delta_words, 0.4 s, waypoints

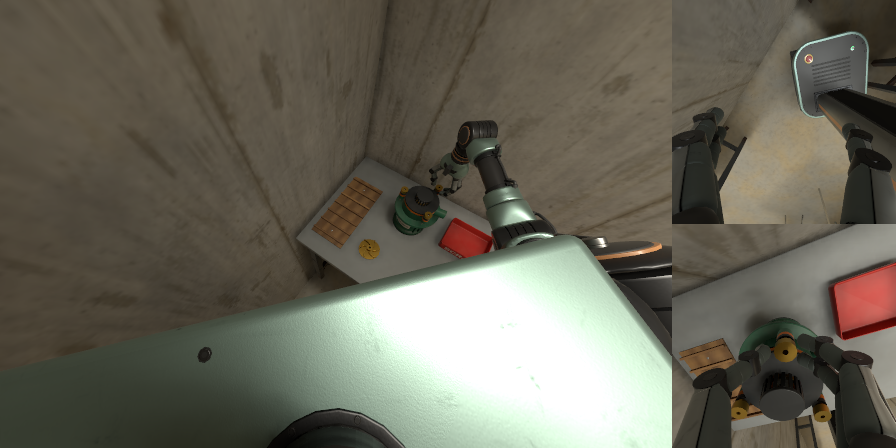R 373 668 474, -1 100 0, 63 0 -78, 29, tips 0 -23 145, 12 23 147, -12 22 147. L -273 813 -107, 0 100 0, 100 0 -4, 126, tips 0 75 146, 12 -74 147, -12 -74 147. Base. Camera 867, 0 90 44, 100 0 0

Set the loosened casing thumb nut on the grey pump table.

R right 1 down 4 away 1 cw 24 open 1t500500500i500500500m500500500 L right 0t500500500i500500500m500500500 B500500500
